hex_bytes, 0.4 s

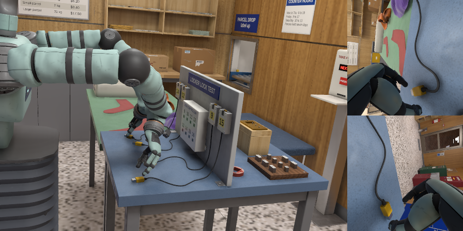R -62 435 945, -48 85 -22, 41 0 -91, 27, tips 13 12 104, 13 66 106, 5 36 62. L -149 450 1326, -51 86 -3, 4 -1 -100, 27, tips 13 -12 104, 13 -67 106, 5 -36 62. Base. Camera 1338, 2 27 96, 100 -8 0

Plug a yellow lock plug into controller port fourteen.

800800800800800800AA68008008008008008008008008008027F57B27BC7B0782AA6800800800800800800800800800800800800
